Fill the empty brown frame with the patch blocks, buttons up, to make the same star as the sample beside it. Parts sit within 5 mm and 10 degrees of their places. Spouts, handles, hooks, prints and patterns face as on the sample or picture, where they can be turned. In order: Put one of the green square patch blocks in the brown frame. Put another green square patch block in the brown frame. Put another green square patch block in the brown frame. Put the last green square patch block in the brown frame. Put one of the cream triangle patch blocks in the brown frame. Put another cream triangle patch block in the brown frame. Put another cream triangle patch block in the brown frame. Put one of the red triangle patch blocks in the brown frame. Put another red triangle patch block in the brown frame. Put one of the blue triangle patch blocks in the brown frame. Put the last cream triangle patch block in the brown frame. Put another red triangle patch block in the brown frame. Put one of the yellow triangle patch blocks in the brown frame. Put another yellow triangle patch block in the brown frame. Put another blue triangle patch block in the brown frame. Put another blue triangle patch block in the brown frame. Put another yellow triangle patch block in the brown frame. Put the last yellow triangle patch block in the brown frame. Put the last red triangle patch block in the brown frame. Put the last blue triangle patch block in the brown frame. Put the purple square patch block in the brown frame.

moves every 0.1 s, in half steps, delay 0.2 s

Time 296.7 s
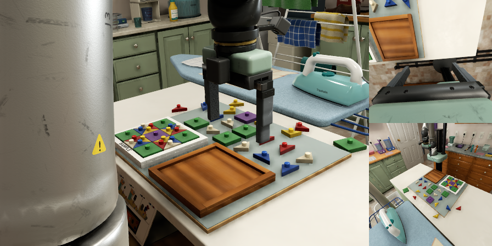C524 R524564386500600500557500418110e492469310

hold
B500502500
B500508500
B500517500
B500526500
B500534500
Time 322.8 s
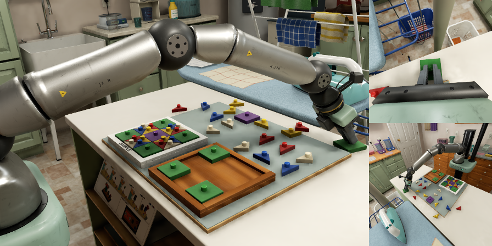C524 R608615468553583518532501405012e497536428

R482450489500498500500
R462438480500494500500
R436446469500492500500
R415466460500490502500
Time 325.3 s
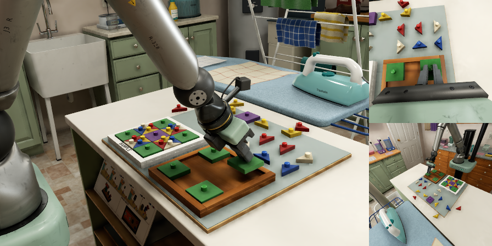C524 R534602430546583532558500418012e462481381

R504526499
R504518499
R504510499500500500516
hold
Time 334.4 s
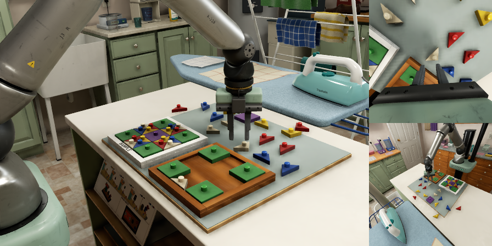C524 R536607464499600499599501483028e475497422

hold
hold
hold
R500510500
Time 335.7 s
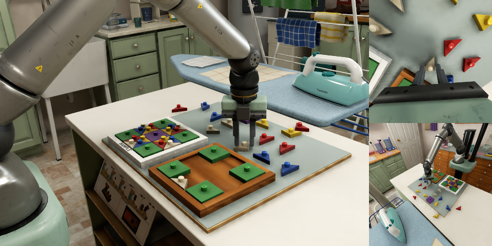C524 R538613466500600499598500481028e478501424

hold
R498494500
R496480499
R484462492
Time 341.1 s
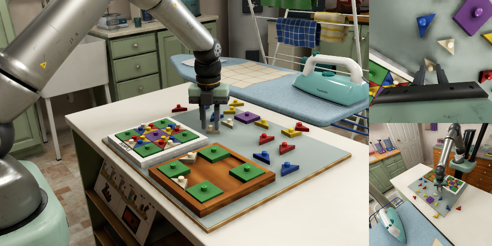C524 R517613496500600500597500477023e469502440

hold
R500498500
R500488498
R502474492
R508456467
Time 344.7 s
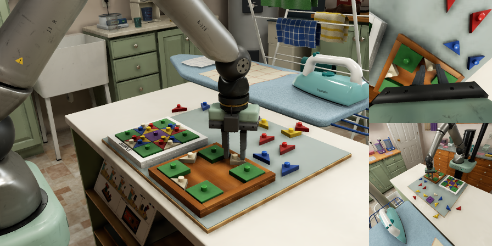C524 R529609444500600500596500474028e470489412

R542486521500504500500
R568496534
R586502545500504502500
R595502547500506500500
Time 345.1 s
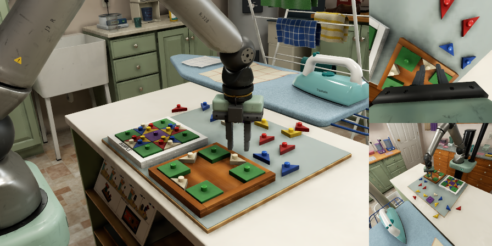C524 R535605447500600500596500472028e474492414

R595508547500506498500
R586512543500506498500
R562516532
R538514520500504498500
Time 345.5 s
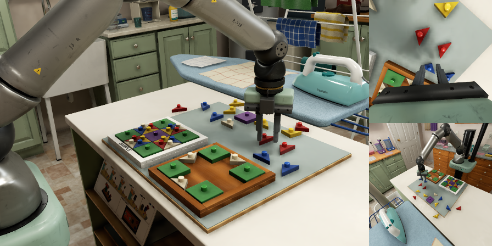C524 R556606458500600500595501468028e486509421

R518508509
R506502501500500500500
R500500500
hold
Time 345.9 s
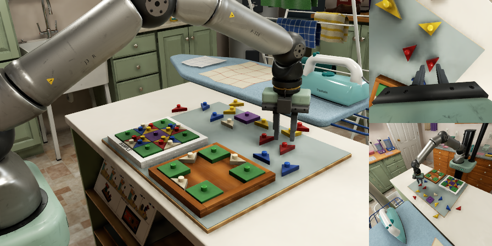C524 R563608462500600500594500466028e489515423

hold
hold
R500510500
R502522500
R502524500
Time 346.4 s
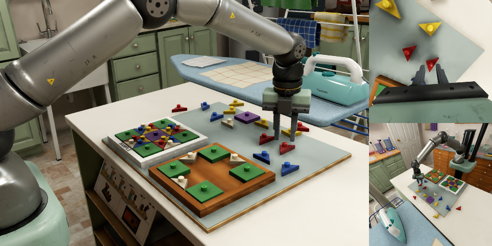C524 R563609462500600500594500466028e489515423

R500518500
R500508500
hold
R500500500498500500472
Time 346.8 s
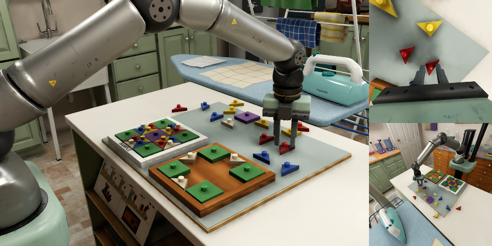C524 R563613462500600500594500466028e490517423

hold
hold
hold
R498498500
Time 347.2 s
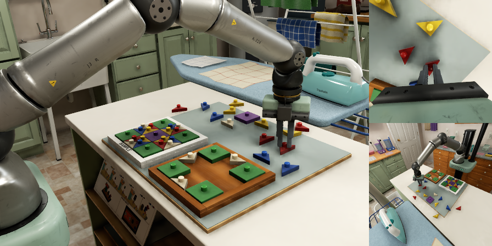C524 R563613462500600499594500466012e490517424

R493488496
R484474490
R459456473
R435448456
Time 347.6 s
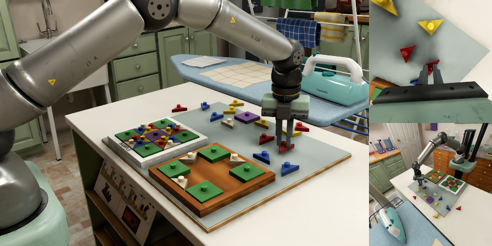C524 R561610461500600499594500466012e488514423

R421458447502502500500
R416478443
R416492443
R417498444
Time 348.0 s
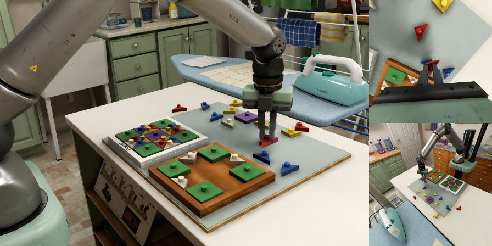C524 R545602450501600500594500466012e476495415

R428502452
R442506462
R465508476
R484508490
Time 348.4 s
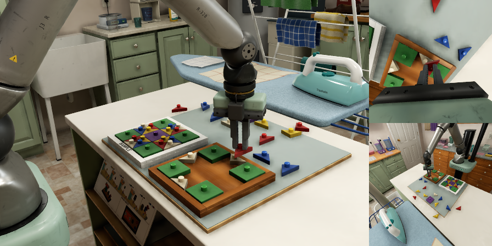C524 R529602439500600500594500466012e466485409

R495506497
hold
hold
hold
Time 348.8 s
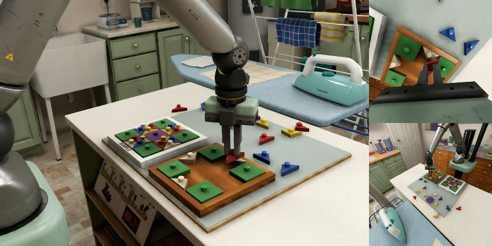C524 R527603438500600500594500466012e466485408

hold
R502510500500498500500
R502522500
R503528503
R505526503
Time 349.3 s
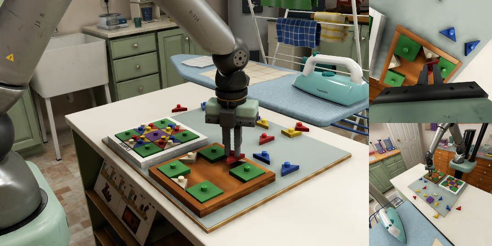C524 R527606438500600500594500467012e467486409

R506518501
R504510501498500500516
hold
R500502502500500500500
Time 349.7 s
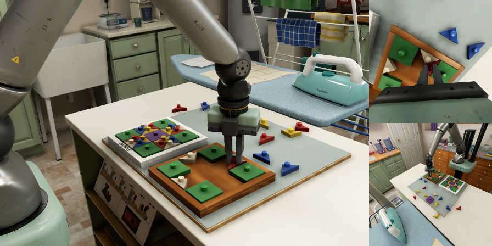C524 R528610438500600500594500467026e470488410

hold
R500500500
R500490500
R503480503500504500500
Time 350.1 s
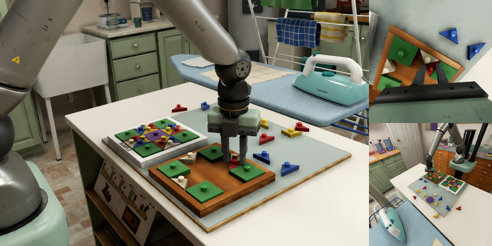C524 R528610438500600500594500467028e470488410

R515476522500516500500
R527480546500526500500
R542488569500532500500
R553496582500536500500
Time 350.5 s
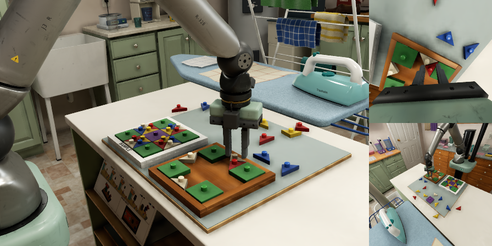C524 R531606443500600500590500456028e469489413

R557500591500536500500
R556502589500536498500
R552506586500536498500
R550512579500534500500
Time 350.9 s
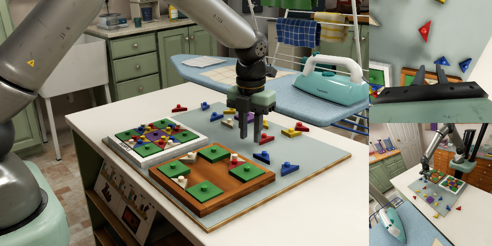C524 R543605462500600500574500433028e476499425

R536516559502530500500
R522516535502524499500
R511508515500514498500
hold
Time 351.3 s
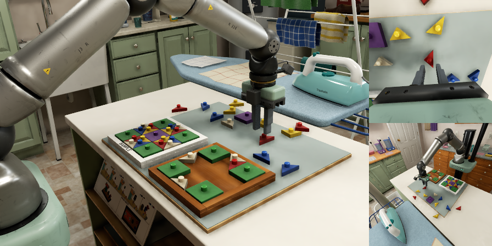C524 R551608476500600500557500418028e481511434

hold
hold
R502510500
R502520500
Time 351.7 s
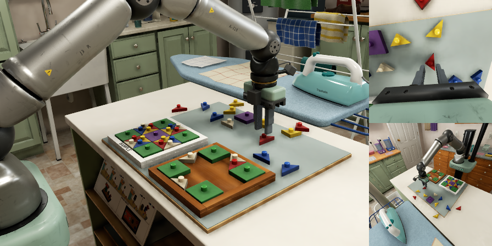C524 R552608476500600500555500417028e481512435

R500524498
R500518498
R500510500
hold
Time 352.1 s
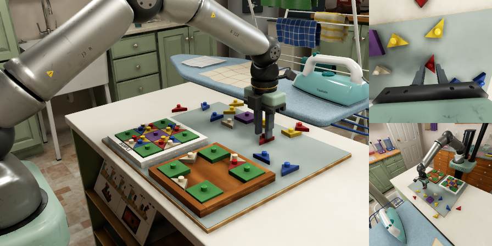C524 R552613476500600500555500417028e482514435

hold
R500498500500500500472
hold
R500500500
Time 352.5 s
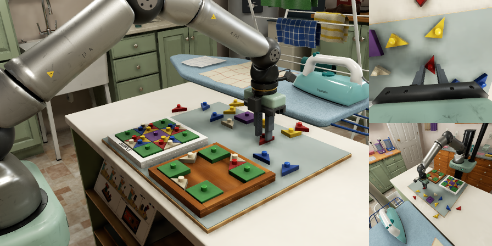C524 R552613476500600500555500417023e482514435

hold
R500498500500498500500
R497488497500492500500
R491472494500484500500
R481452487500474500500
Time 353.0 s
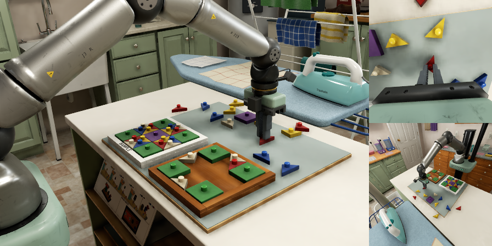C524 R552613476500600500557500418012e482513435

R470440480500466500500
R463448474500464500500
R461468474500462500500
R461486474500462502500
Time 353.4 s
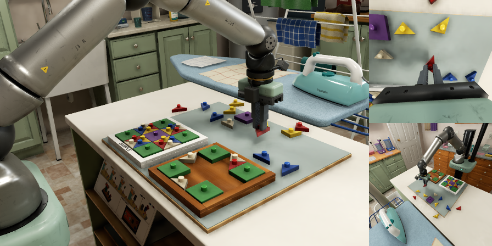C524 R547602473501600500573500432012e477502429

R461496474500462502500
R463500474500462500500
R461500474500462500500
R459500473500464500500
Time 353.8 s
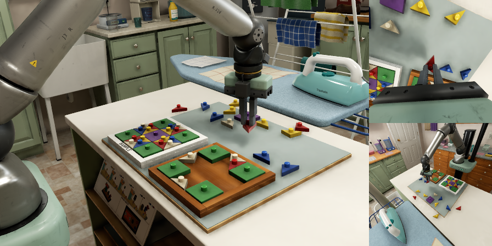C524 R538599467500600500590500456012e472494423

R461500474500464500500
R461500474500462500500
R461500474500462502500
R461500474500462502500
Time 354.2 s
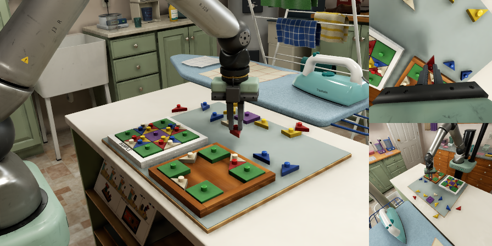C524 R530599461500600501599500483012e468489417

R461500474500462500500
R461498474500462500500
R461500474500464500500
R461500474500464500500
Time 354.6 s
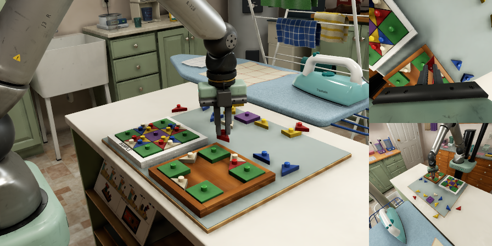C524 R521599455500600500599500513012e463484411

R461500474500462500500
R465508475498462500500
R470518480498464501500
R480520489500472502500
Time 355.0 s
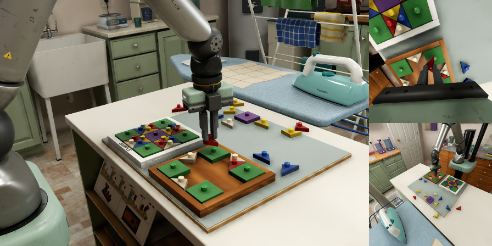C524 R512599449500600500591500541012e459480406

R489516493502482500500
R497510497
R498504500500498500500
R500500500
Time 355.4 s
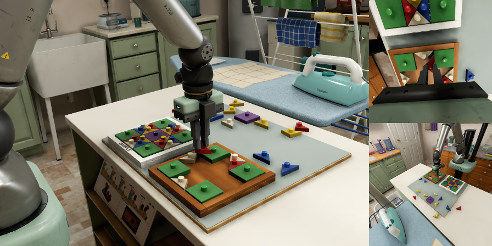C524 R509603446500600500582500557012e460480405

hold
R502502500
R502512500
R500522502498500500500
R499526506
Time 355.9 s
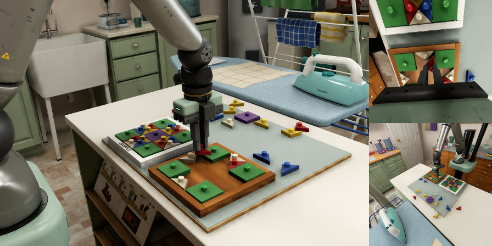C524 R509604446500600500582500558012e460481406

R498524508
R499518504
R499512504500500500516
hold
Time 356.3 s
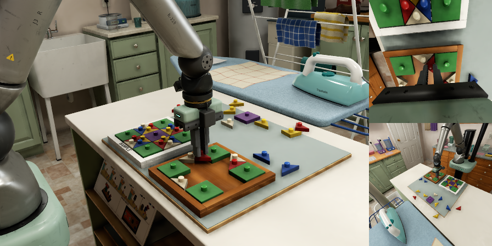C524 R508609447500600499582500558012e463483408

hold
hold
R500498500
R500490500
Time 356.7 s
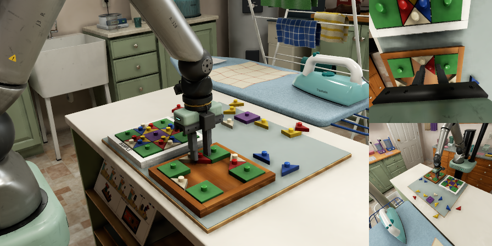C524 R508610448500600499582500558028e464483408

R500482500
R501478504500502500500
R501478513502506500500
R502488542502516500500
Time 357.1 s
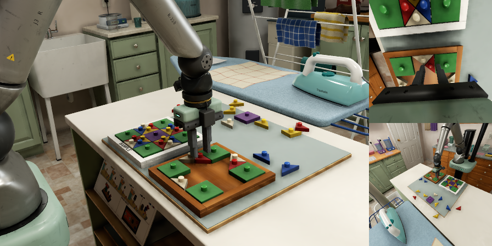C524 R508607448500600499582500557028e462482408

R504496571504526499500
R507500595504530499500
R506500605504530501500
R506502611504530501500
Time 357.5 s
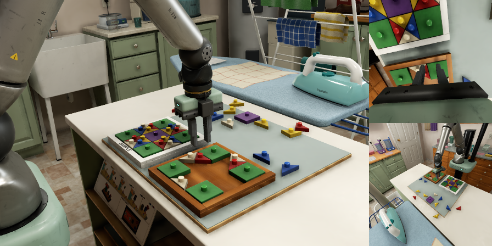C524 R509605462500600502591499542028e463484414

R506500611504530499500
R506500611506530500500
R507500609506530501500
R509500610504530499500
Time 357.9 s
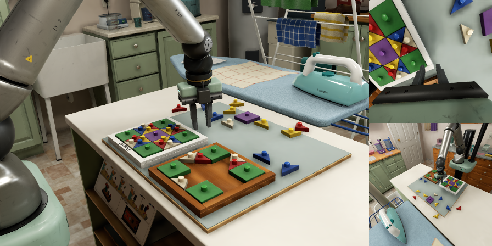C524 R510605487501600505598498520028e465491428

R506500611504530499500
R505500611506530500500
R509500610506530500500
R506500611504530499500
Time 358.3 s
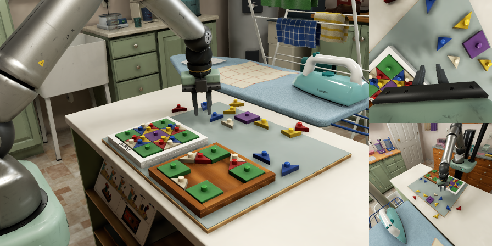C524 R512605512502600508600498496028e466502442

R507502609504530499500
R506506605506530500500
R509510595506530500500
R506512572504526499500
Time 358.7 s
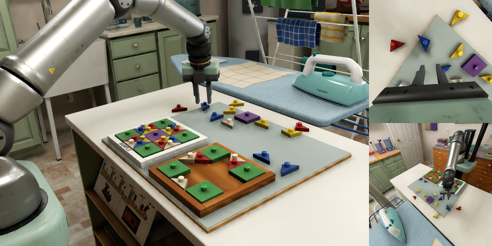C524 R513606536504599511596499473028e465517457

R503512544504520499500
R503506519
R502502507502502500500
hold
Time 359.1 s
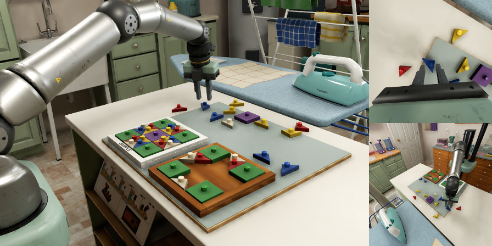C524 R514608547506599513591500459028e464529465

hold
R500510498
R500522498
R502524500
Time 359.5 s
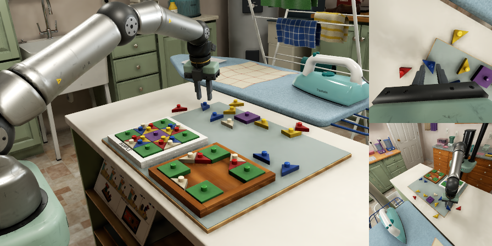C524 R514609547506599513591500459028e464530465

R502516500
R500508500
hold
hold
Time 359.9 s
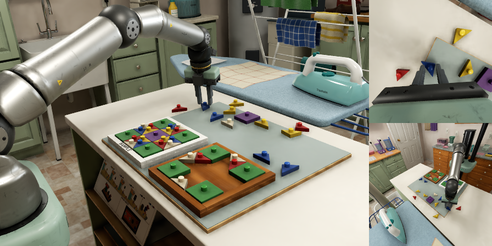C524 R514613547506599513591500459028e465531465

R500500500500500500472
hold
hold
hold
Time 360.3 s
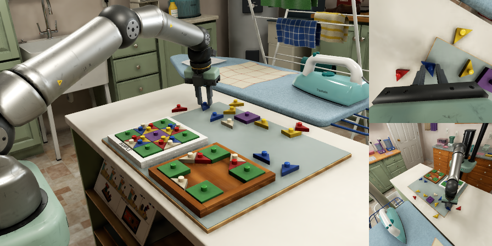C524 R514613547506599513591500459012e465531465

R500494498
R501482496500502500500
R501464480500510500500
R504448452500520500500
R507450423500526500500
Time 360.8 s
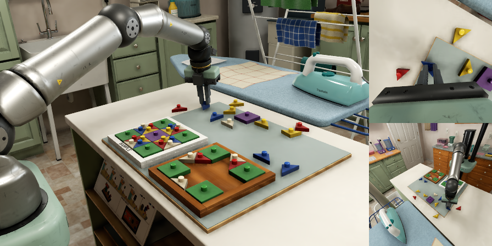C524 R514610546506599513591500458012e464527463

R508470403498530500500
R507488394498530500500
R508494390500530500500
R509498391500528502500
